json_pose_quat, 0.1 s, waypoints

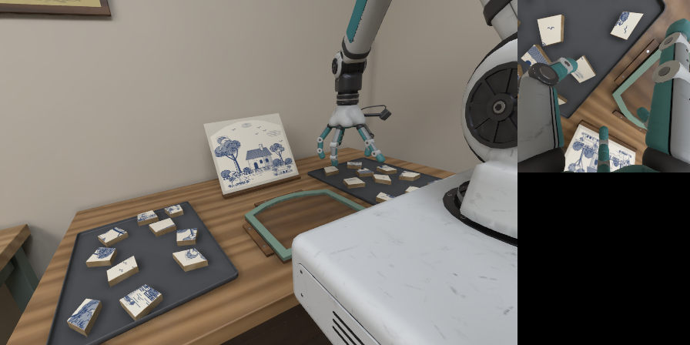R 515 -209 122, -1 0 -100, 26 97 0, 123, tips 0 -72 147, 111 -36 131, 40 55 147, -40 55 147, -110 -36 131. Base. Camera -8 317 341, 86 -38 -34, -43 -90 -9
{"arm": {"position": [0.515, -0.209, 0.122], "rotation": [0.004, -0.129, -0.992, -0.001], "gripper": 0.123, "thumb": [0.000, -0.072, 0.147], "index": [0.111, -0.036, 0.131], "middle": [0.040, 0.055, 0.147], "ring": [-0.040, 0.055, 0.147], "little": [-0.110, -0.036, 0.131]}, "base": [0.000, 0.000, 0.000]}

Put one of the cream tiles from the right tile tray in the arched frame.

{"arm": {"position": [0.537, -0.238, 0.110], "rotation": [0.001, -0.202, -0.979, 0.000], "gripper": 0.105, "thumb": [0.000, -0.065, 0.147], "index": [0.113, -0.037, 0.128], "middle": [0.034, 0.046, 0.147], "ring": [-0.034, 0.046, 0.147], "little": [-0.113, -0.037, 0.128]}}
